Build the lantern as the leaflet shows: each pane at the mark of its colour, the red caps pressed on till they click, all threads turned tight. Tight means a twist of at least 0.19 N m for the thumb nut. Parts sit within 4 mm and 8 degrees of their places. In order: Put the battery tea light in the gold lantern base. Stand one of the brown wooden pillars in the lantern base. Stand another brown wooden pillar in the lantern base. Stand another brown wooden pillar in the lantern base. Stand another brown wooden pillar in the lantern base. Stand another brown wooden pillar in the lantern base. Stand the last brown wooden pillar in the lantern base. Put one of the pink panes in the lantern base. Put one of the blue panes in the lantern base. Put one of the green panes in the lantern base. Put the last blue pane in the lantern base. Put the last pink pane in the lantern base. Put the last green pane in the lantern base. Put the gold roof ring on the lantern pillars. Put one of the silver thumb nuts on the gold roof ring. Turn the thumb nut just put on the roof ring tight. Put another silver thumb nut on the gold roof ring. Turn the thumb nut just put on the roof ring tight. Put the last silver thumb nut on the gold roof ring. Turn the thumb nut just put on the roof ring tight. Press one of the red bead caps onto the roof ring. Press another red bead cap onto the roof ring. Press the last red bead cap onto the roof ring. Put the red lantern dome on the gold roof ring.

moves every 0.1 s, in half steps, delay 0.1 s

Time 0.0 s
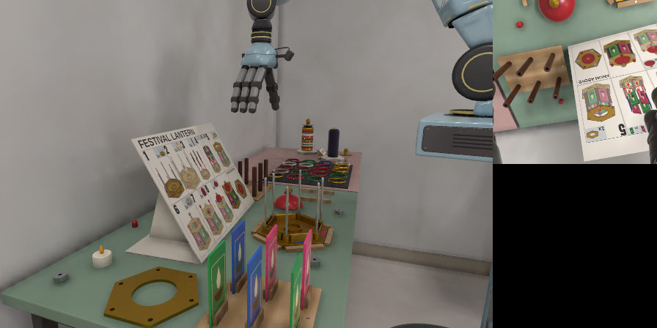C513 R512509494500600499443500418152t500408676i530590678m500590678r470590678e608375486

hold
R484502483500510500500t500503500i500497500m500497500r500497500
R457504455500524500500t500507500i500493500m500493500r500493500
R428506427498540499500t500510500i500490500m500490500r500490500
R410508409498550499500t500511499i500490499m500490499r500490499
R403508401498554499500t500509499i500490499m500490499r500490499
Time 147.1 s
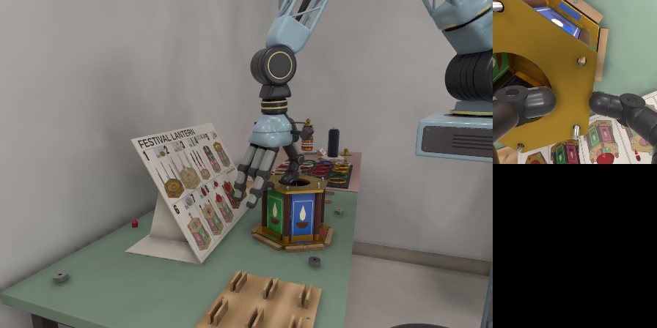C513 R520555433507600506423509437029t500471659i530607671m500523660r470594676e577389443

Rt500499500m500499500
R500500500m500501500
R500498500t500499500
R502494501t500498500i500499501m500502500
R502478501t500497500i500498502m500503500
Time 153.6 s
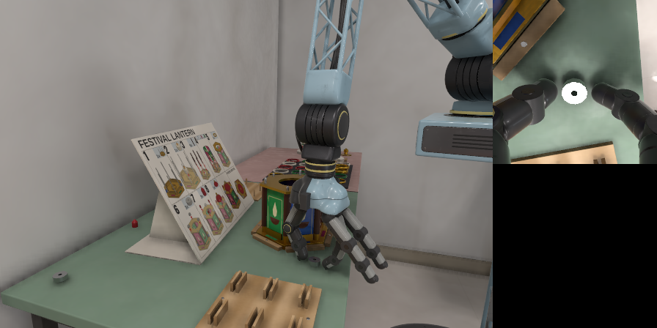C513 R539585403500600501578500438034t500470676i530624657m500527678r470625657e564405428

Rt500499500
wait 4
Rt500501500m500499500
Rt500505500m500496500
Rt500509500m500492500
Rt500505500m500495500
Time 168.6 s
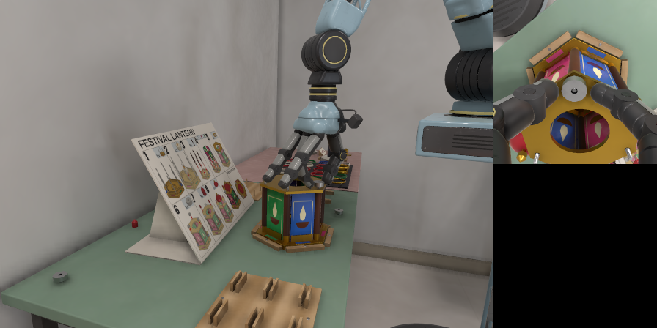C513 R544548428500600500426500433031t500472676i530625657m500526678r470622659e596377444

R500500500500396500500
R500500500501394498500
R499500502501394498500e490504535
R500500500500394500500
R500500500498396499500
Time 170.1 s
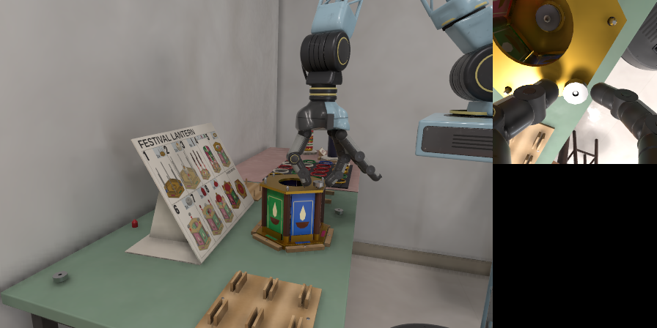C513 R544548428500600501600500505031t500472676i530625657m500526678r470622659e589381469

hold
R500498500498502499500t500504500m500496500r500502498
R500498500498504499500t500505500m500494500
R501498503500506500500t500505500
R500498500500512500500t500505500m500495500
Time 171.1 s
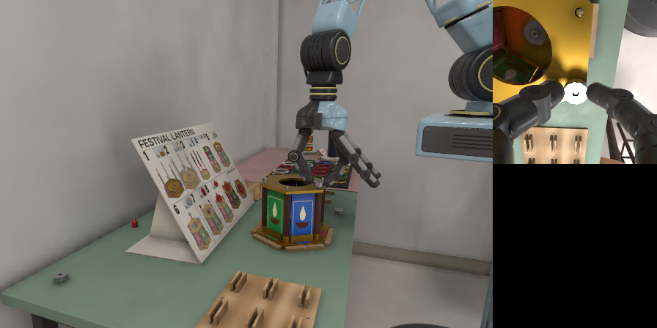C513 R544548428500600500585500447021t500478675i530619662m500521678r470616665e592379462

R498498499500606500500i500493505m500487496r500495503e511492452
R498498499500606500500i500494504r500496503
R498498499500606500500i500496503r500494504
R497498501500606500500i500495503r500494504
R497498501502606501500r500498501
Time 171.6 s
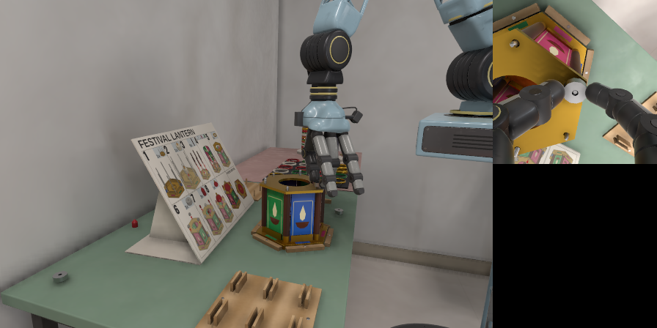C513 R544548428501600500508500400020t500478675i530609669m500521678r470607671e595377451

R497498501502606501500i500498501r500499501
R497500501499606502500i500497501r500499501
R498500504499606502500i500497502r500498501
R498500504500606500500i500496502r500502499
R501500503500606500500i500495502
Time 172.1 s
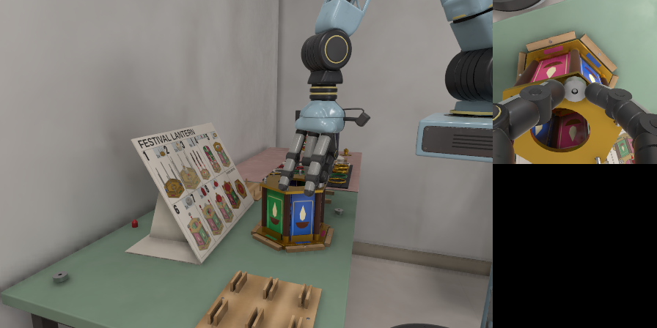C513 R544548428500600500424500435019t500478675i530604673m500520678r470603673e597377442

R501500503500606500500i500498501e512502455
R502500501500606500500i500497501
R502500501502606501500i500496502
R501500503502606501500
R500500500500606500500
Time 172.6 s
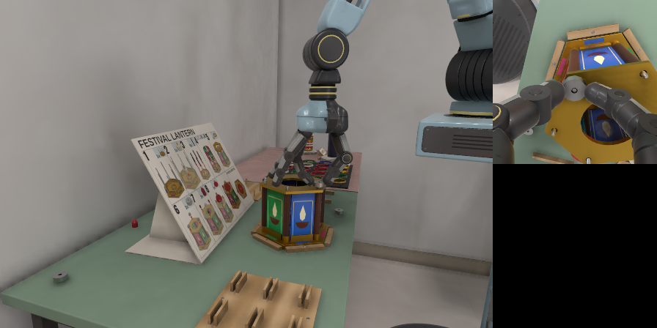C513 R544548428500600500403500523018t500478675i530597675m500520678r470606671e600377432

R500500500500606500500
R500500500500604500500
R500500500502604501500
R500500500502606501500
R500500500502606501500
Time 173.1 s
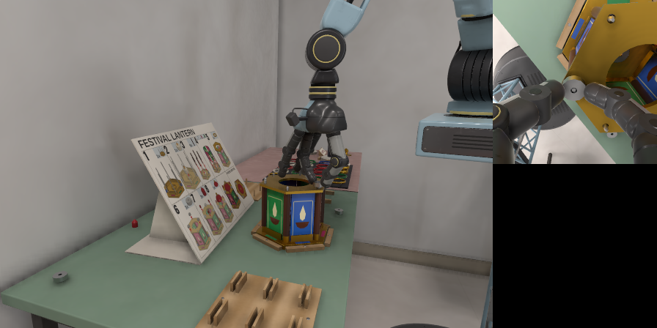C513 R544548428501600500462500592018t500478675i530596676m500519678r470606671e602379422

R500500500501606503500e513512449
R500500500499604502500t500505499m500492497
R500500500500604500500t500504499i500504498m500494498r500504497
R500502500500606500500i500507496r500506496
R500502500502606501500i500508495r500507495
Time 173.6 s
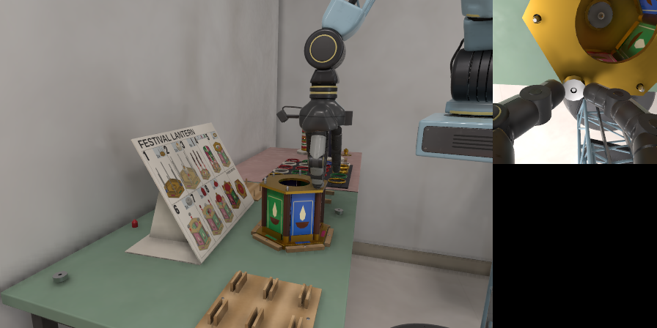C513 R544548428501600500552500586018t500478675i530598675m500519678r470607671e605382410

R500502500502606501500i500507496r500507495e512524437
R500502500500606500500
R499502502500606500500i500504498r500504497
R499500502500598500500
R500500500500562500500
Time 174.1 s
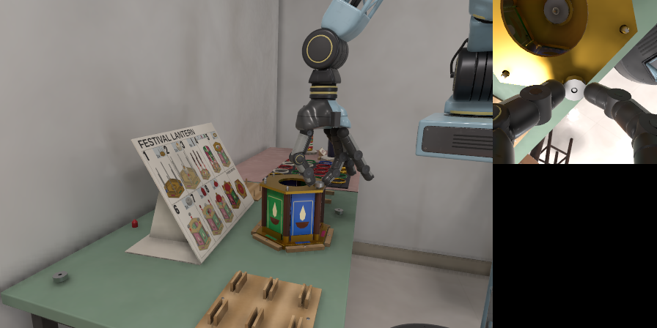C513 R544548428500600500600500508018t500478675i530606670m500519678r470611668e608388396

R499502502502524501500
R499502502500504500500
hold
Rm500492497
Rt500501500m500496499r500502499
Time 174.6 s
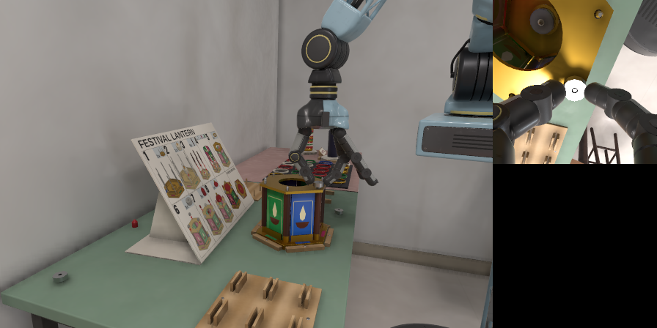C513 R544548428500600500599500489018t500479675i530607670m500520678r470612668e609389394

R500502500500496500500t500499500m500499500r500501500
R499502502500472500500m500501500
R499502502500434500500t500499500r500499501e493486530
R499500502500404500500t500499500m500501500
R502500501501394498500t500498500m500501500
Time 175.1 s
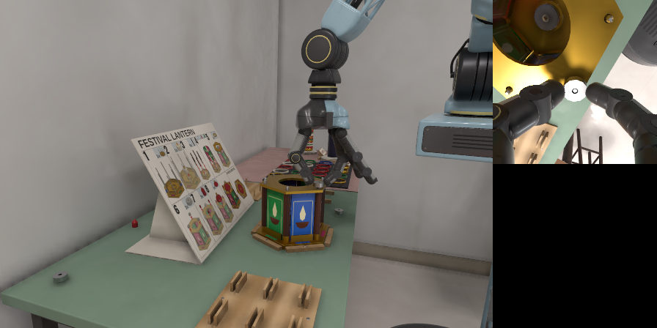C513 R544548428500600500598500519021t500478675i530607670m500522678r470611668e607387399

R502500501500392500500t500495500m500504500
R500500500500394500500t500495500
R500498500500394500500m500502500
R500498500500394500500t500499500i500508495m500501500r500506495
R500500500500394500500i500512491r500509493
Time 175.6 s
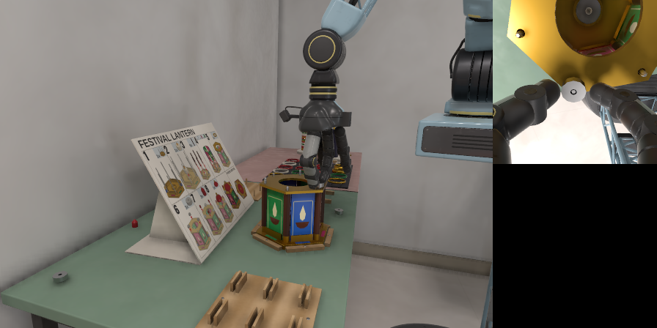C513 R544548428500600500542500591030t500472675i530607670m500525678r470612668e604381414

R500500500500394500500t500500501i500513490r500509492
R502500501501394498500i500510492r500508493
R502500501499396497500
R500498500498396499500i500504497r500503497e490492540
R500498500498394499500r500503497
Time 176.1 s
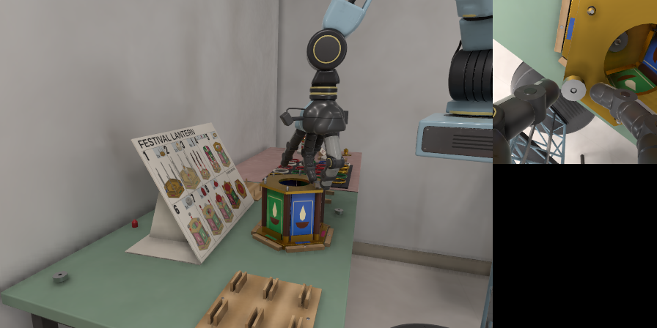C513 R544548428501600501451500587030t500472676i530623658m500526678r470619662e602378425

R502500501500394500500
R499500502500394500500r500507494
R499500502500396500500
R500500500500396500500
R502500501501396498500
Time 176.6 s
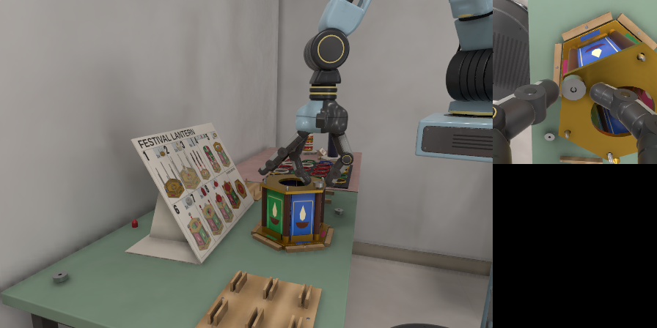C513 R544548428500600501401500512030t500472676i530625657m500526678r470622659e599377435

R502500501501394498500
R500500500499394497500
R500500500498394499500
R499500502498394499500
R502500501500396500500e494500532
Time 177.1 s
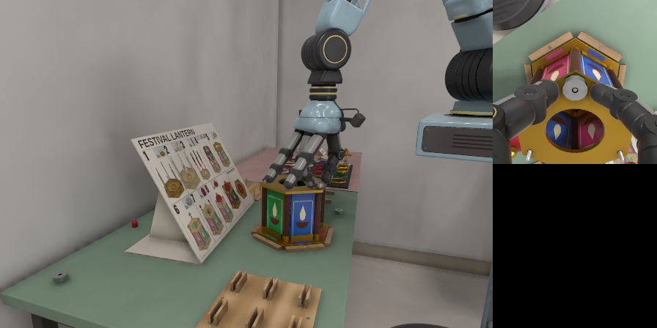C513 R544548428500600500432500426030t500472676i530625657m500526678r470624658e597377445

R500500500500396500500
R500500500500394500500
R499500502501394498500
R502500501501394498500
R500500500500396500500
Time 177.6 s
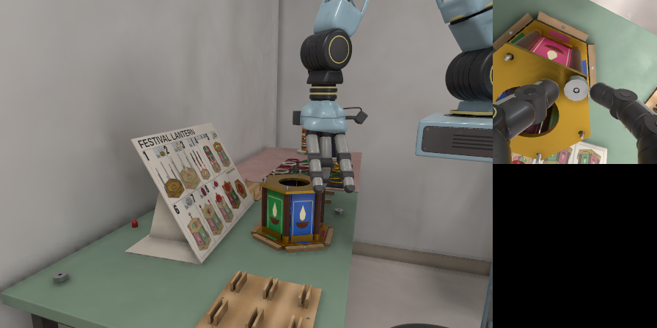C513 R544548428500600501520501402030t500472676i530625657m500526678r470624658e594378454

R500500500500396500500
R499500502498396499500e489506537
R500500500499394497500
R500500500500394500500
R500500500500394500500
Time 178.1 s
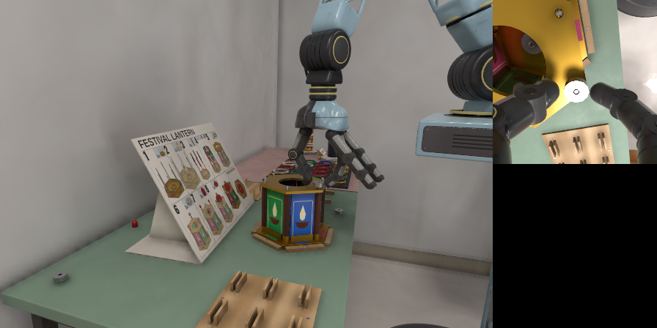C513 R544548428501600500591499458030t500472676i530625657m500526678r470624658e591379464

R500500500500418500500
R500500500500458500500
hold
R500500500500500500500
hold
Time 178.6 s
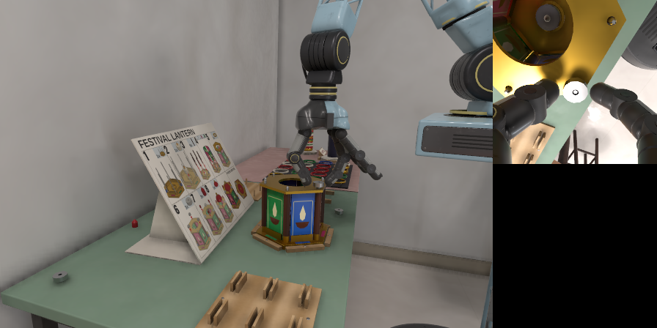C513 R544548428500600500600500505030t500472676i530625657m500526678r470624658e590381469

Rt500502500m500497500
R502500501500502500500t500506500m500494500
R502500501500504500500
R502500501500506500500t500502500m500499500
R500500500500514500500t500503499i500499501m500495498r500500499
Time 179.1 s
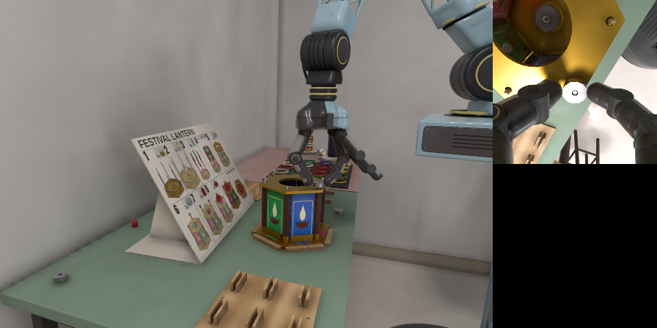C513 R544548428500600500600500503022t500477676i530625657m500521679r470624658e590381469

R500500500500546500500t500505498i500496504m500490496r500497503
R500500500500582500500t500507497i500491507m500487495r500493506
R500498500499602502500i500491507m500488496r500492507
R500498500499606502500t500507498i500492506m500488496r500491507
R498498499500606500500i500492506r500492506
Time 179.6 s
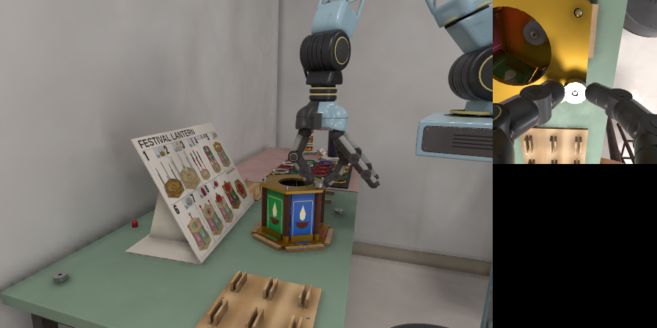C513 R544548428500600500585500447019t500478675i530616664m500520678r470615665e592379462

R498500499500606500500t500506498i500492505r500495503
R497500501500606500500i500492505r500497502
R497498501500606500500i500492505e515494454
R497498501500606500500i500492505m500487496r500496502
R497498501502604501500i500492504m500487496r500497502
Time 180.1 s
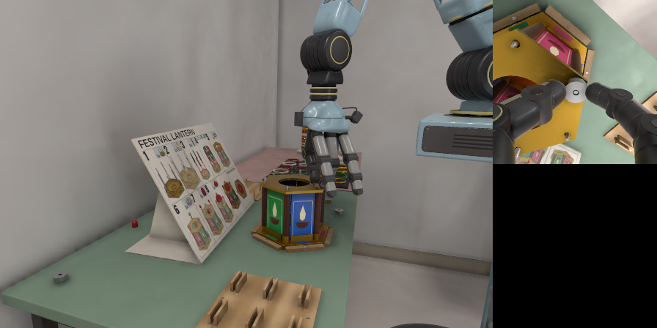C513 R544548428501600500507500400018t500479675i530605672m500521678r470609670e595377451

R499500502502604501500
R499500502500606500500r500497502
R499500502500606500500t500504499i500496501m500487495r500499501
R498500504500606500500
R501500503502606501500r500501499
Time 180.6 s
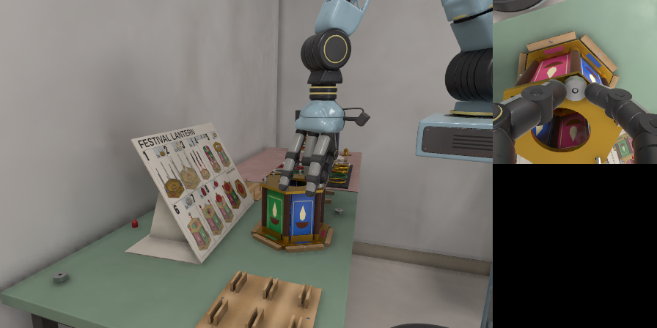C513 R544548428501600500424500435017t500479675i530596676m500520678r470605672e598377442

R501502503502606501500t500502500i500503499m500493498r500504497
R501502503500606500500t500502499i500507497r500507495
R501502503500606500500i500509496r500504497
R501502503500606500500i500508496m500494498e508504455
R502502501502606501500
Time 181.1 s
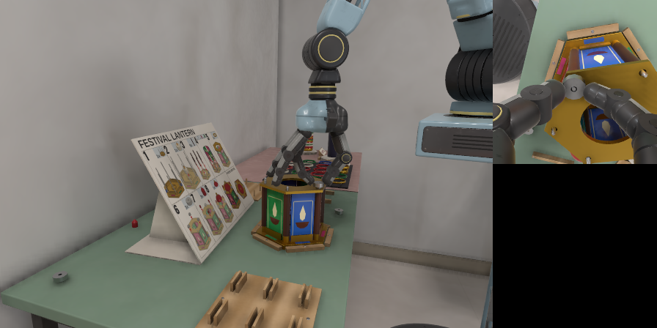C513 R544548428501600500403501524017t500478675i530602673m500518677r470610669e600377433

R502502501502606501500t500504499i500504498r500499501
R502502501500604500500
R502502501500604500500
R500502500500606500500i500501499r500501499
R500502500502606501500r500502498
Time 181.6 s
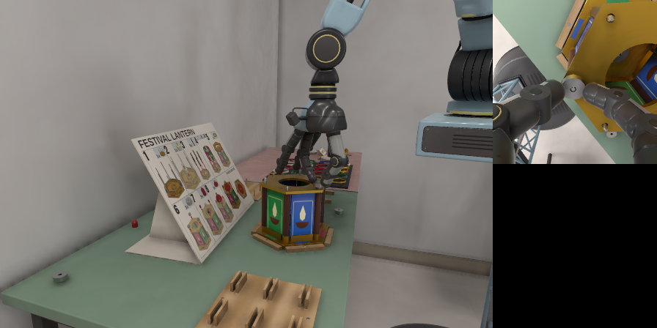C513 R544548428501600500461500592017t500478675i530607670m500518677r470609670e602379422

R500502500502606501500
R500502500502604501500m500496499r500499500
R500502500500604500500r500498501e511518443
R499502502500606500500
R500502500500606500500
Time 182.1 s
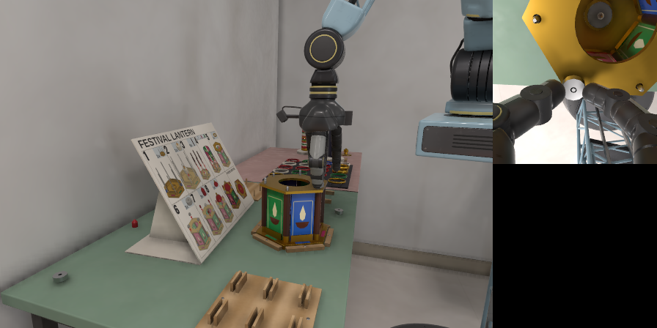C513 R544548428500600500552500586016t500478675i530607670m500518677r470609669e606382409

R499504502502606501500
R501504503502606501500
R500502500500606500500
R500502500500598500500
R500502500500564500500
